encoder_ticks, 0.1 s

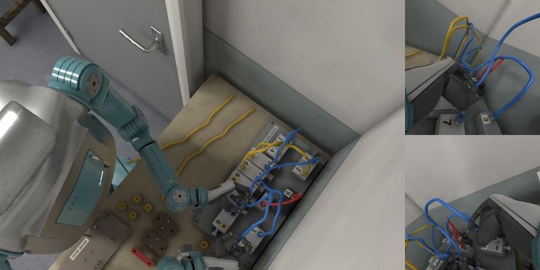R joints 54 26 -74 92 -10 -28 147, 575 41 211, 25 92 -30, 96 -27 0, 0, tips 17 38 107, 19 54 109, 6 45 63. L joints 17 4 -39 85 -62 -66 159, 568 137 106, 93 -20 -32, -22 -98 0, 0, tips 17 -39 106, 19 -55 109, 6 -45 63. Torso joints 362. Base. Camera 491 -18 1406, -10 24 -97, 94 35 -1
2668,2344,1208,3096,1939,1735,3716,0,17,38,107,19,54,109,6,45,63,2245,2096,1605,3017,1342,1300,3861,0,17,-39,106,19,-55,109,6,-45,63,362,0,0,2048

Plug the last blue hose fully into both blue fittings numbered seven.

2668,2343,1208,3095,1940,1735,3716,0,23,66,83,26,27,84,6,45,63,2245,2095,1604,3006,1338,1305,3872,0,23,-67,84,26,-27,84,6,-45,63,362,0,0,2048
